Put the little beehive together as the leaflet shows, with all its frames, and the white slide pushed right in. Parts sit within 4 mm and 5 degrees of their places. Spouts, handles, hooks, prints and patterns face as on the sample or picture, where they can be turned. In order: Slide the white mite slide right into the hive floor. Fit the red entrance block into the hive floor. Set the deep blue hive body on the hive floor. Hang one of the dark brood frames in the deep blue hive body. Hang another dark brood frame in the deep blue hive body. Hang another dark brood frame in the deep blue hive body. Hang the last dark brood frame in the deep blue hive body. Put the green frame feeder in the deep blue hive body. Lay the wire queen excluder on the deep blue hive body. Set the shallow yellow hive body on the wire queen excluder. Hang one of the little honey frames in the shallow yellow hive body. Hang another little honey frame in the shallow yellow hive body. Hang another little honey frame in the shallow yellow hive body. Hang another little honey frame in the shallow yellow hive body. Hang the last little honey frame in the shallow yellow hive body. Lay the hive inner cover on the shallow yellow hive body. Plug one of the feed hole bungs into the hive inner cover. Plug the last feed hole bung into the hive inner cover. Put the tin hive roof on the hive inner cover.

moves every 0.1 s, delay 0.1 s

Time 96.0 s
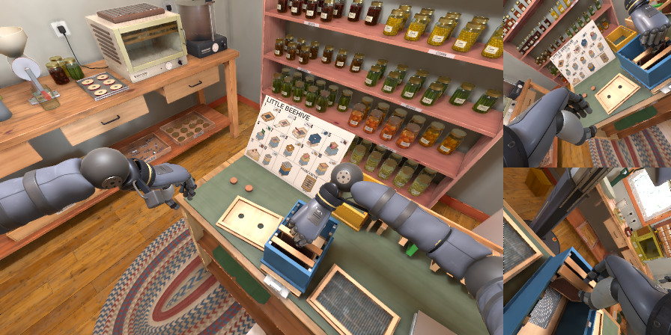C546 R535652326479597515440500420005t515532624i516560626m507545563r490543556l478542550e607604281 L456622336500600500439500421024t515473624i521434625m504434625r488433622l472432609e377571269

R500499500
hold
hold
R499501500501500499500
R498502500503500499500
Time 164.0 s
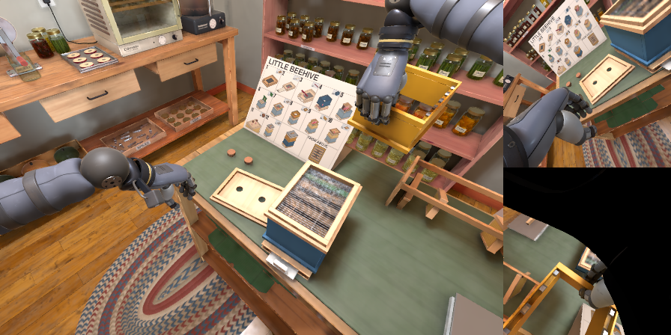C546 R575571360539591513442535427006t516537624i520558625m504557625r488555620l472556610e601529306 L456621336500600500439500421024t515473624i521434625m504434625r488433622l472432609e377571269

R464487467501498498500e502482490
R463501466501498498500t501528488e503491494
R463511466501498498500e501497498
R462516466501498498500e498499501
R462517467501498498500e494498503
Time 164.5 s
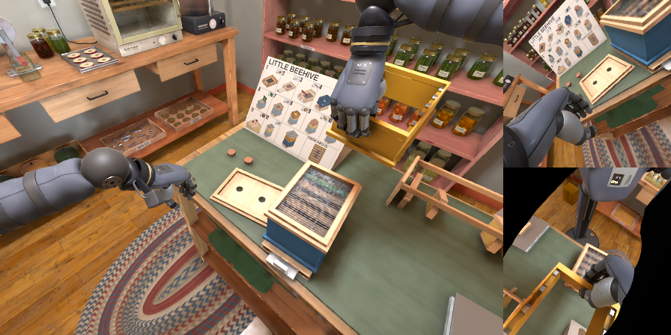C546 R556569342542589516447539425006t516537624i520558625m504557625r488555621l472556610e602520302 L456621336500600500439500421024t515473624i521434625m504434625r488433622l472432609e377571269

R462518467501498499500e491497505
R462520467501498499500e488498507
R464522467501497498500e485503512
R465525469
R466527471501498499500
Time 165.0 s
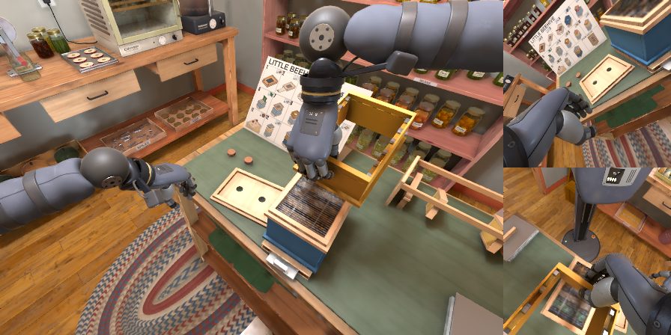C546 R536580324544587520452542423006t515537624i520558625m504558625r488555621l472556610e596520305 L456621337500600500439500421024t515473624i521434625m504434625r488433622l472432609e377572269

R468527472502498499500t500528487r500498500
R475522477
R483515484501499500500e484500507
R492508492e490498503
R498502497500500500500
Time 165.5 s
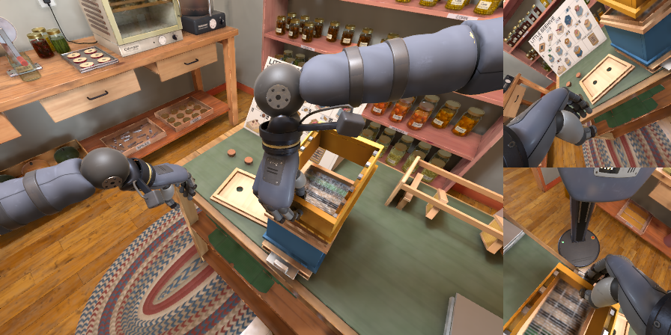C546 R523592312545586523455544423006t515537624i520558625m504558625r488556621l472556610e585522312 L456622336500600500439500421024t515473624i521434625m504434625r488433622l472432609e377572269

R500499500r500496499
hold
hold
R501501501497498501500
R503502503494497503500
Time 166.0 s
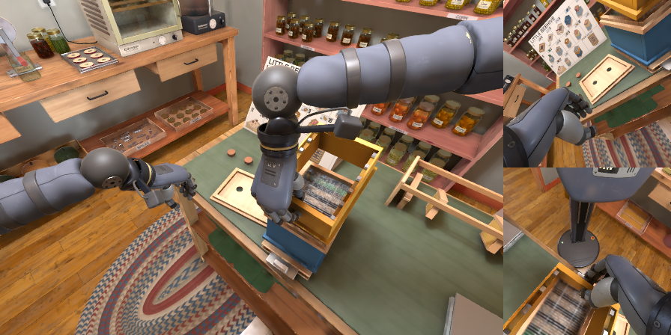C546 R523592312545587522454543422006t515537624i519558625m504558625r487555621l472556610e584521312 L456622336500600500439500421024t515473624i521434625m504434625r488433622l472432609e377572269

R503503504493497504500
R503502504494497504500
R501501502
hold
hold
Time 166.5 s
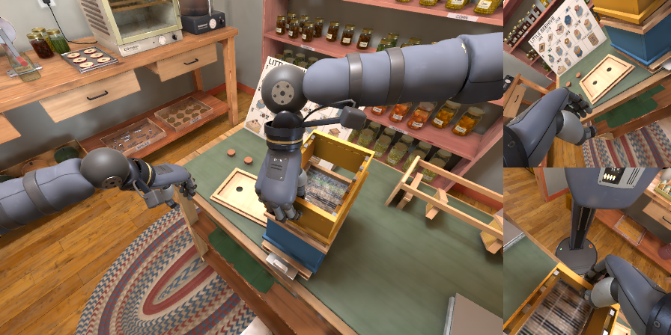C546 R523594313539591515456532416006t515537624i519558625m504558625r487555621l472556610e587526313 L456622336500600500439500421024t515473624i521434625m504434625r488433622l472432609e377571269

hold
R503499498500500502500
R505499497499499505500
R506499496499499507500t500527488r501496498
R505499496500500506500
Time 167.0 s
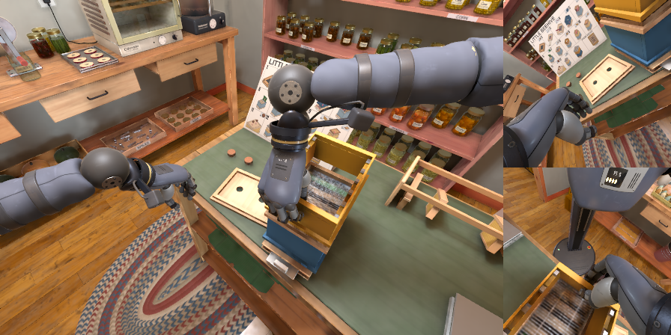C546 R525594312532594514455528415006t515537624i519558625m504558625r487555621l472556610e592528311 L456622336500600500439500421024t515473624i521434625m504434625r488433622l472432609e377571269

R503503497500500503500
R500506499
R499505502
R499502504
R500502504499500500500
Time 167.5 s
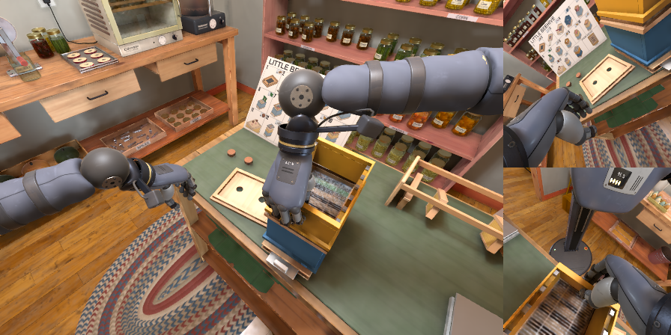C546 R525596312530595513454527415006t515537624i519558625m504557625r488555621l472556610e594530311 L456622336500600500439500421024t515473624i521434625m504434625r488433622l472432609e377571269

R500502503497500499500
R500502502496500499500e494501503
R500502502496500499500e497501502
Re498501501
R500500500500500500500
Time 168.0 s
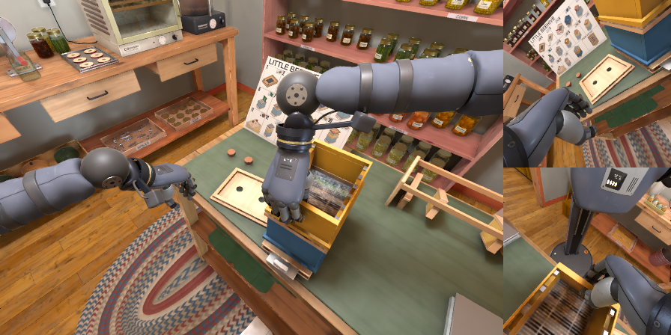C546 R525597314530595507454521414006t515537624i519558625m504557625r488555621l472556610e593531312 L456621336500600500439500421024t515473624i521434625m504434625r488433622l472432609e377571269

hold
hold
Rt499527488i501484494
hold
R500500500500500500500t499514495i500492498m500496499r500498499
Rt500501500i498500500m500500501r499500500
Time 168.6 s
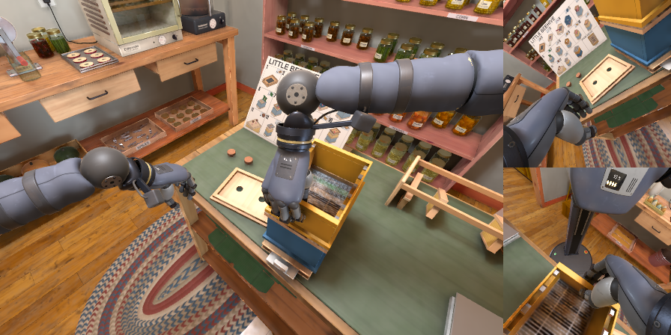C546 R525597314530595508454521414006t515537624i522558625m504557625r488555621l472556610e593531312 L456621336500600500439500421024t515473624i521434625m504434625r488433622l472432609e377571269

R500499500t500499500i498501500m500502500r500502500l500502500
R500499500t500498499i499503499m500503499r500503500l500503500
R500499500t500497499i499504499m500504499r501504500l500505500
R500499500r500504500
Rt500496500i500502500r500505500l500505500
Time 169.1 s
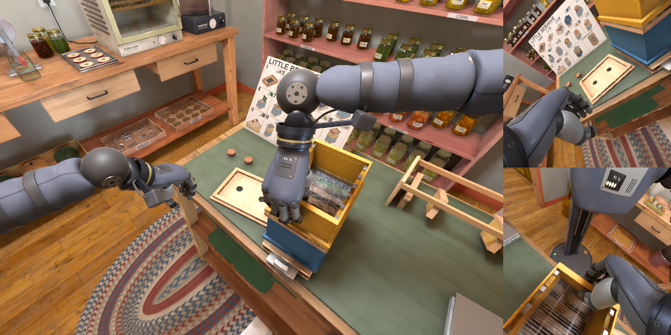C546 R525596314530595507454521414015t515532624i519563624m504562625r488560621l472561610e593531312 L456621336500600500439500421024t515473624i521434625m504434625r488433622l472432609e377571269

Ri501500501l500506500
Rm500501501
R500494500i501500501
R500484500i501500500r500501501
R500472500t500500501e501486495
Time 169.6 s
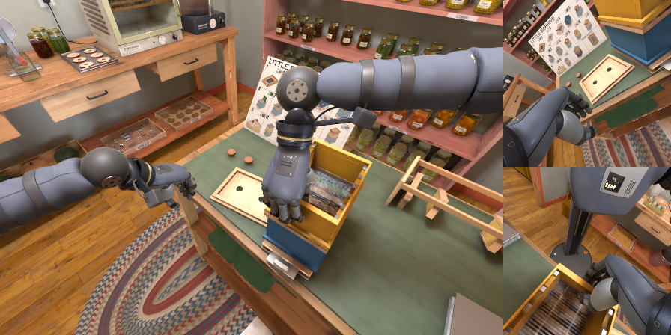C546 R525593314530595508454521414019t515530624i520563626m504563626r487563621l472566610e593530312 L456621336500600500439500421024t515473624i521434625m504434625r488433622l472432609e377571269

R500460499e500481493
R500459499e500482493
R500468499e499487495
R500481500e499492497
R500492501
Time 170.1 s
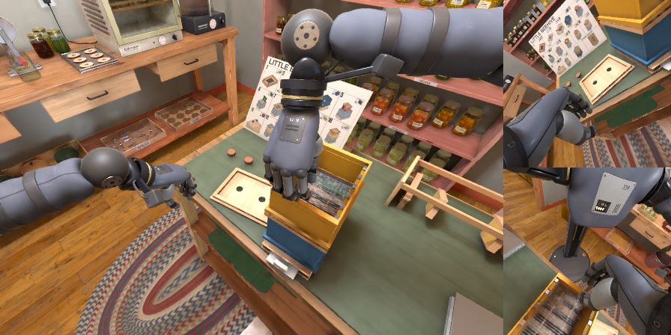C546 R525576314530595508454521414018t515530625i521563625m504563626r487564622l472566610e593522309 L456621337500600500439500421024t515473624i521434625m504434625r488433622l472432609e377571269

hold
hold
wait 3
Rt500496501i500506502m500497497r500499499
Rt500483502i499520503m501485485r501489492l502494498
Rt500469500i496533500m501482469r502477474l506480487
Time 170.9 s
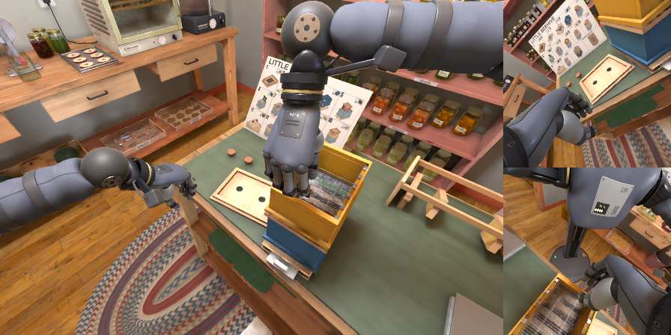C546 R525575314530595508454521414025t515524626i521572628m505557620r488560619l472565609e593522309 L456621336500600500439500421024t515473624i521434625m504434625r488433622l472432609e377571269

Rt500466498i495533497m501485459r502477455l508472468
Rt501474496i496522495m501495467r501490457l504481458
Ri498510497m501500483r500501477l501494469
Rt500495499m501501493r500503492l499502485
Rr500501497l501500496
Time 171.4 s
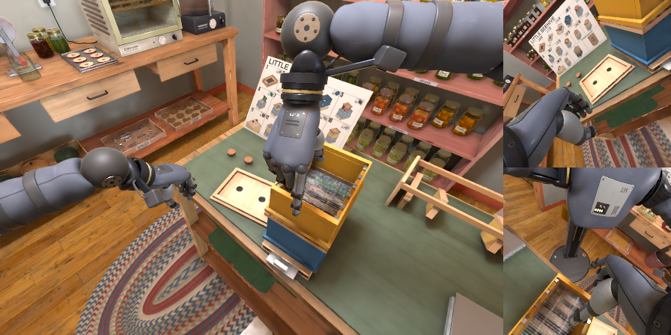C546 R525575314530595508454521414072t515488623i516606624m506544576r490541570l478539564e593522309 L456621336500600500439500421024t515473624i521434625m504434625r488433622l472432609e377571269

Rm500500499l501500498
R505499501500502500500t500512502i499486502r500499498l500500497
R514498504500506501500t500515502i499482502
R525497508500511502500t500514501i500485501l500500498
R535496511499515503500i500489500e534507480
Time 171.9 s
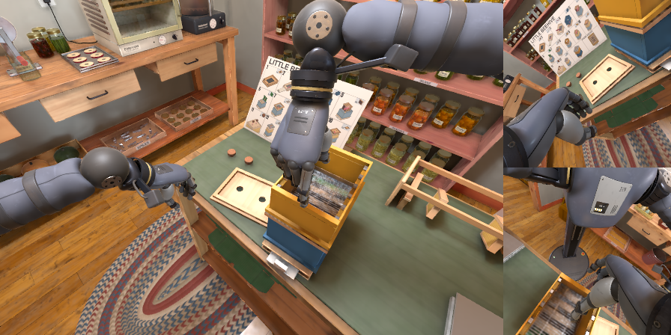C546 R529575315530595506448521417053t515499625i515591626m506544574r490540567l478539560e596522307 L456621336500600500439500421024t515473624i521434625m504434625r488433622l472432609e377571269

R540496513499517503500t500502498i500489500e536508476
R541497514500518503500t500502498i500488500e535510474
R540499514501519503500t500509500i500488500e532512474
R540501513501519503500t500512500i500487500e529514474
R540504513501518502500t500511500i500489500e527516474
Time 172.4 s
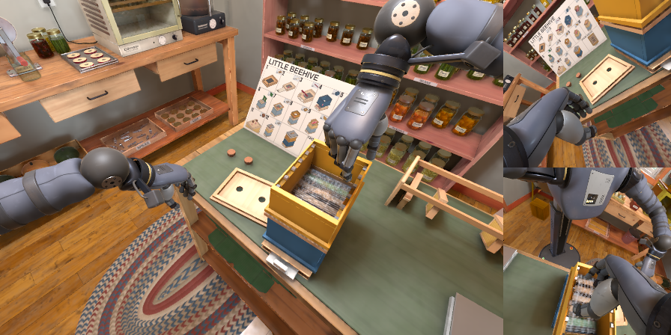C546 R550574322524597496422516439034t515509625i515573626m506544574r490540566l479539560e615528294 L456621336500600500439500421024t515473624i521434625m504434625r488433622l472432609e377571269

R541508513501518502500t500510500i500494500e523517476
R541511513501518503500t500510500i500497500e521515475
R540513513501518503500t500511500
R540514513501518502500t500502499i500495499r500500499
R541515513502518502500t501510497i502487496m500500498r500500497l500501498
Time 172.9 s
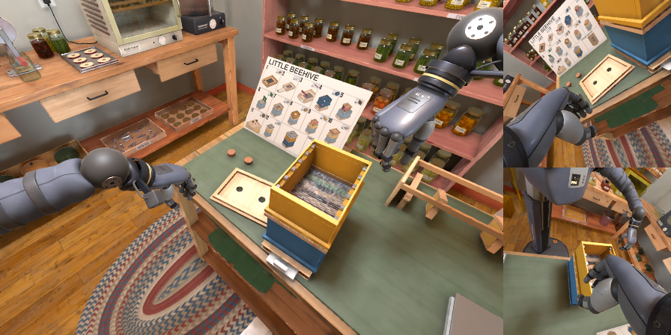C546 R572579329516598490405512470013t515526625i515564626m506544574r490540566l479539560e627537281 L456622336500600500439500421024t515473624i521434625m504434625r488433622l472432609e377571269

R541515513502518502500t500502500i500499500m500499500r501500500l501500500
R540516513502519502500t501509498i501495498m500500499r500500499l501500499
R540516513502519502500t501513497i502491497m500500497r500500497l500500498
R540517513503518502500t499499501i499506501m500500501r500500501l500500501
R540519512503518501500m500500502
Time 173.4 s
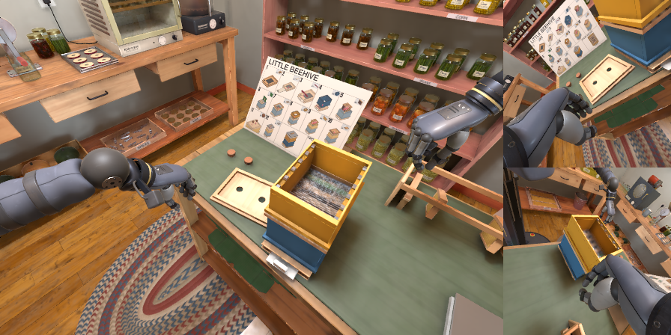C546 R595588337507599489400508505000t516538622i517552622m506544572r490540563l479539557e634545270 L456622336500600500439500421024t515473624i521434625m504434625r488433622l472432609e377572269

R540522512503518501500r500500502
R540526513503518501500
R540531513503518501500
R539535512503518501500
R537538511503517500500
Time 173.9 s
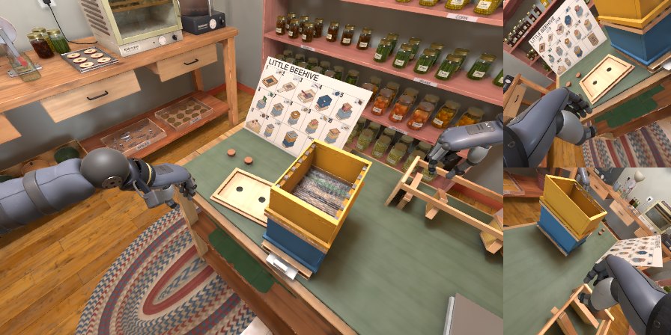C546 R617603344501600493408504539009t515530624i515563625m506544575r490540566l479539560e636550264 L456622336500600500439500421024t515473624i521434625m504434625r488433622l472432609e377572269

R535539510503516500500
R534539510503515500500
R530535510503514500500
R523527508503511500500
R515517505502507499500
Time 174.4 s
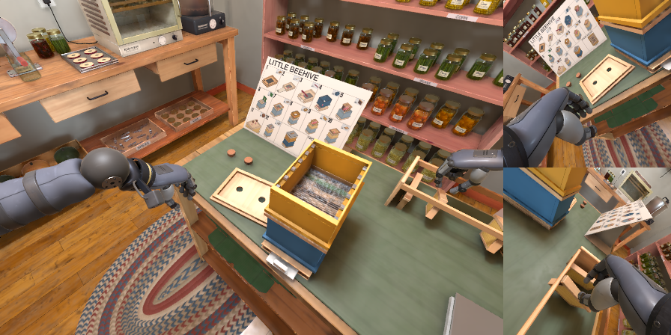C546 R635623350499600497423501564009t515529624i515563625m506544575r490540566l479539560e636553265 L456622336500600500439500421024t515473624i521434625m504434625r488433622l472432609e377571269

R506507502501503499500
hold
hold
hold
hold
R499504500
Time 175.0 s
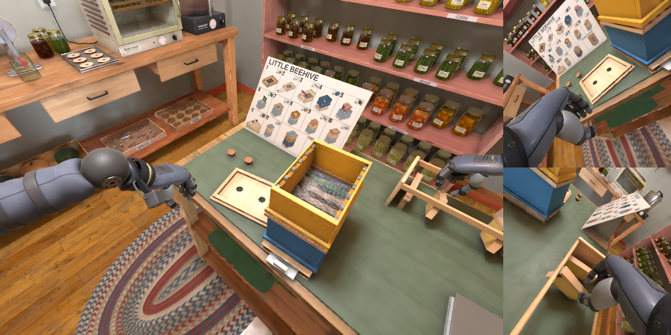C546 R637626351500600499426501567009t515529624i515563625m506544575r490540566l479539560e635554267 L456622336500600500439500421024t515473624i521434625m504434625r488433622l472432609e377572269

R499509499
R499510499500500501500
R499509499
hold
R500501500
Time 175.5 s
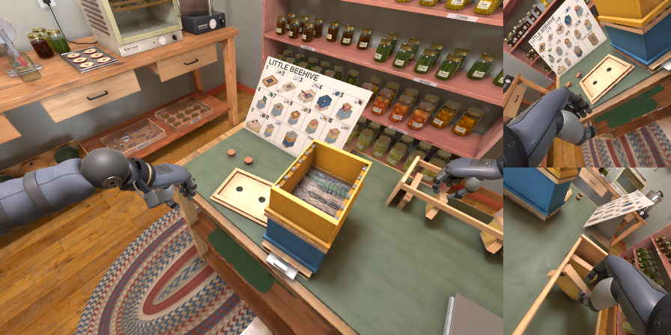C546 R637630350499600499426500567009t515529624i515563625m506544575r490540566l479539560e635555268 L456622336500600500439500421024t515473624i521434625m504434625r488433622l472432609e377571269

hold
hold
Rt500505500i500497500
Ri500496500
Rt500505500i500496500
Rt500503499i500497499
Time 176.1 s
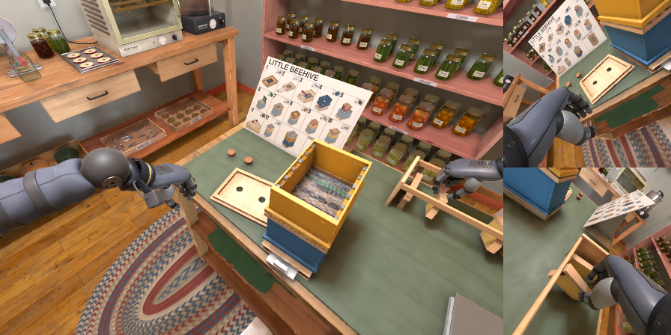C546 R637630351499600499426500567006t515532625i515562626m506544575r490540566l479539560e635555268 L456622336500600500439500421024t515473624i521434625m504434625r488433622l472432609e377572269

Rt501507498i501493498m500500498r500501498l500500498
Rt502511496i502489496m500500497r500500497l501500497
Rm500500497r500500497
R499496499502500498500t501512496i502489496m500500497r500500497l501501497
R498492498505500495500m500500497r500500497
R498490497508500493500t501512497m500500497r500500497l500500498
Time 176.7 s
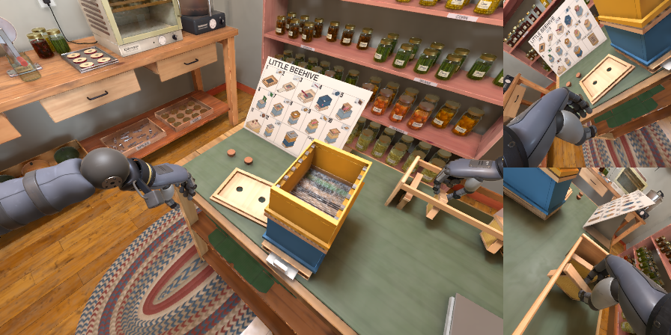C546 R637630350501600501426500567004t515533624i516561625m507544571r490540562l479540556e636554264 L456622336500600500439500421024t515473624i521434625m504434625r488433622l472432609e377571269

R498490497510500491500m500500497r500500497l500500498
R497491497510500490500
R497491498511500490500i501489497m500500497r500501497l500501498
R497492497511500491500
R497493497511500491500m500500497l500501498e501505476
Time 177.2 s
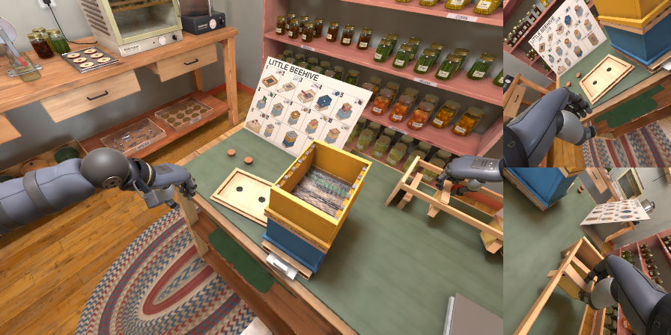C546 R636625350518596520426500567004t515533624i515561625m507544566r490541558l479540553e639555250 L456622336500600500439500421024t515473624i521434625m504434625r488433622l472432609e377571269

R497493497511500490500m500500497r499501499e501506478
R498493497510500491500e501504481
R499490499506500494500e500501487
R500486500502500498500m500501499r500502499l500501500e500502494
R500478501
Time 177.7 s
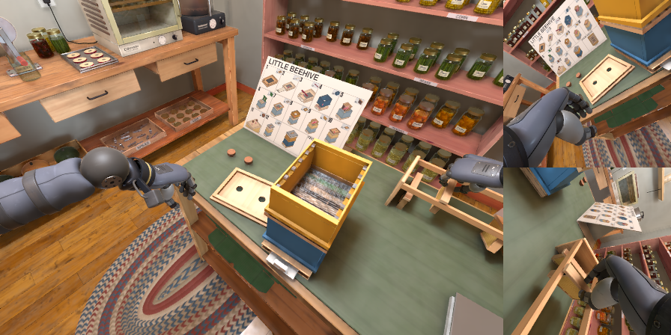C546 R636619350532588535426500568004t515533624i515561625m507544563r490542556l478541551e639556242 L456621337500600500439500421024t515473624i521434625m504434625r488433622l472432609e377571269

R500472500
R499461500500499500500
R496452500500497500500
R487451499500493500500
R479456498500489500500
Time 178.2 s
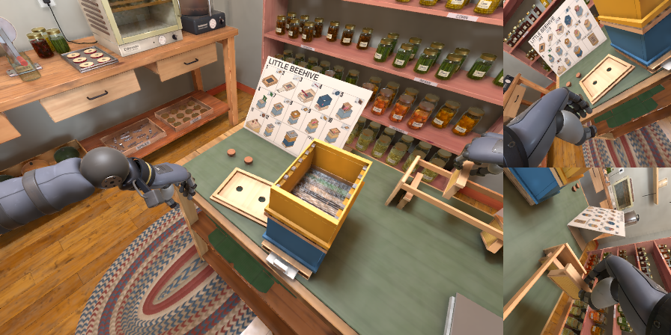C546 R634599350530588536424499565005t515533624i515561625m507545562r490543556l478542551e639556240 L456621337500600500439500421024t515473624i521434625m504434625r488433622l472432609e377571269

R474465498500485500500
R470474499499482500500
R469482499500482500500
R469488498500482500500
R469490498500482500500
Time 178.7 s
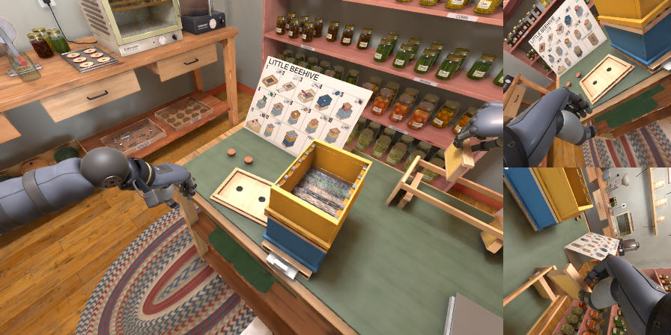C546 R620584349520588543409500542005t515533624i515561625m507545562r490543556l478542551e639555244 L456621336500600500439500421024t515473624i521434625m504434625r488433622l472432609e377571269

R469491499500482500500
R469492499499482500500
R469492499499482500500
R469491499500482501500
R469491499500482501500
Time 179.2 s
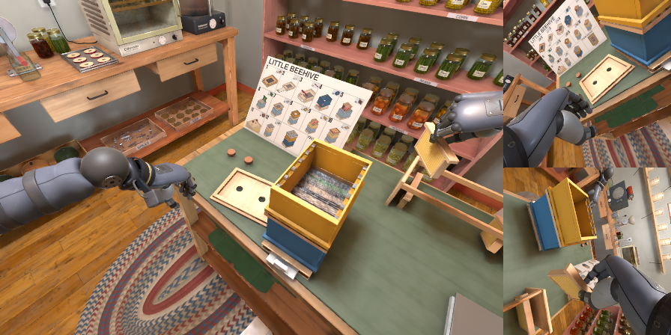C546 R601579348503588547400500506005t515533624i515561625m507545562r490543556l478542551e638552253 L456621336500600500439500421024t515473624i521434625m504434625r488433622l472432609e377571269

R469491499500482500500
R469491499500482500500
R469491499500482500500e494491521
R469491499500482500500e493489522
R469491499500482500500e492488523
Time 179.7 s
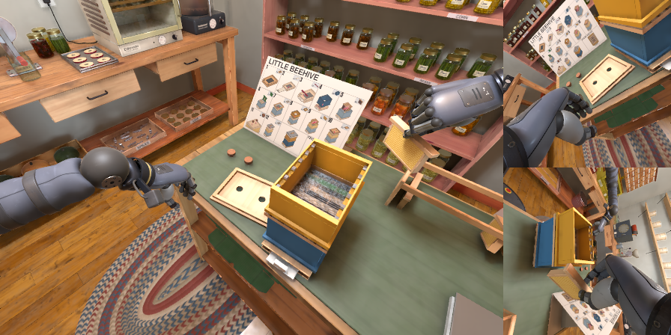C546 R585574347488588546403500475005t515533624i515561625m507545562r490543556l478542551e636550263 L456621336500600500439500421024t515473624i521434625m504434625r488433622l472432609e377571269

R469491499500482500500
R469491500500482501500
R469492500500482501500
R469493499500482500500
R469497499500482500500
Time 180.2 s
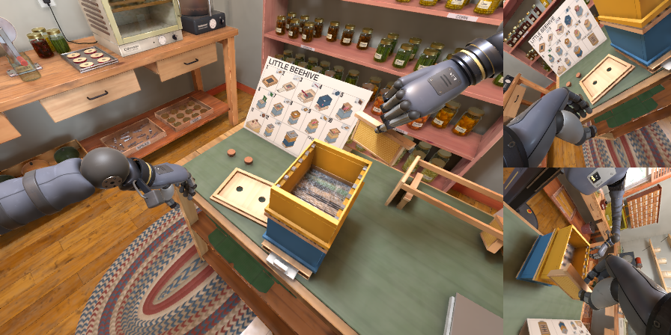C546 R567569346473588539418500443005t515533624i515561625m507545562r490543556l478542551e631544276 L456621336500600500439500421024t515473624i521434625m504434625r488433622l472432609e377571269

R469505500500482500500
R472515500500484500500
R479529500500488500500
R487538500500493500500e495508509
R495535499500497500500e498506504
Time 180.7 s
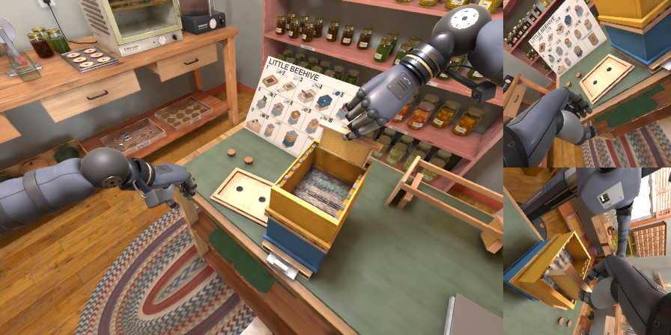C546 R551578346462588528440500420005t515533624i515561625m507545562r490543556l478542551e623544290 L456621336500600500439500421024t515473624i521434625m504434625r488433622l472432609e377571269

R499525499
R500513499
hold
R501500500
hold
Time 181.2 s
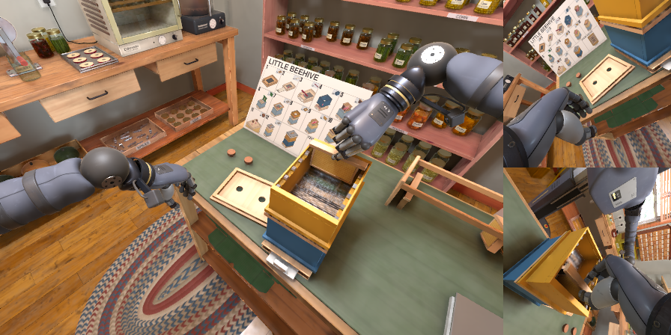C546 R550587346462588528441500419005t515533624i515561625m507545562r490543556l478542551e623546290 L456621336500600500439500421024t515473624i521434625m504434625r488433622l472432609e377571269

hold
hold
R499503501499500502500
R499505501499500503500
R501504500
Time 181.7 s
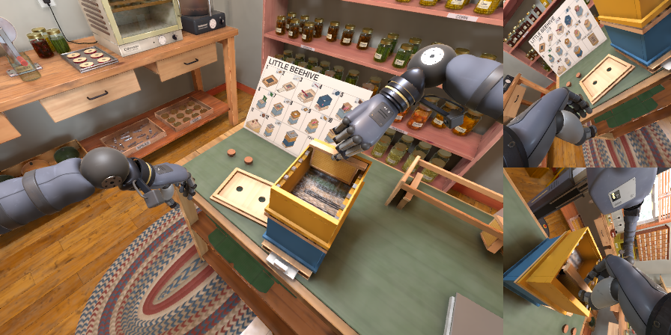C546 R550588346460587527441498419005t515533624i515561625m507545562r490543556l478542551e623547290 L456621336500600500439500421024t515473624i521434625m504434625r488433622l472432609e377571269

R503502498
R501503498499500499500
R499505499499500497500
R498506500503500495500
R498505500507500493500
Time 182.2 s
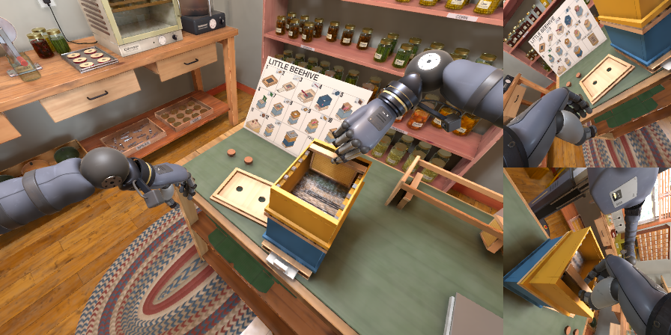C546 R550591345463589528441501419005t515533624i515561625m507545562r490543556l478542551e623547290 L456621336500600500439500421024t515473624i521434625m504434625r488433622l472432609e377571269

R499503499506500495500
hold
hold
hold
R499499499503502498500t501508497i502491497
